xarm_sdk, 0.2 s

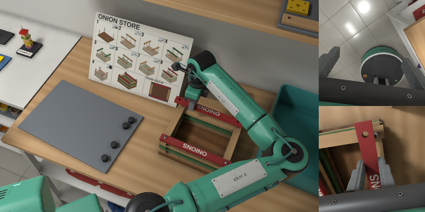R 432 -580 149, -3 3 -100, 66 -75 -4, 23. L 646 251 211, 0 0 -100, 0 -100 0, 110. Base. Camera -114 -180 1060, 52 -25 -81, -40 -91 2
right.set_servo_cartesian([431.7, -580.0, 148.9, -177.6, 0.0, 41.2])
right.set_gripper_position(178)
left.set_servo_cartesian([645.7, 250.7, 211.4, -179.9, 0.1, 0.0])
left.set_gripper_position(850)
base.move(0.0, 0.0, 0.0)

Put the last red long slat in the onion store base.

right.set_servo_cartesian([432.7, -592.1, 147.6, -177.5, 0.0, 41.7])
right.set_gripper_position(0)
left.set_servo_cartesian([645.8, 250.7, 211.3, -180.0, 0.1, 0.0])
base.move(0.0, -0.2, 0.0)
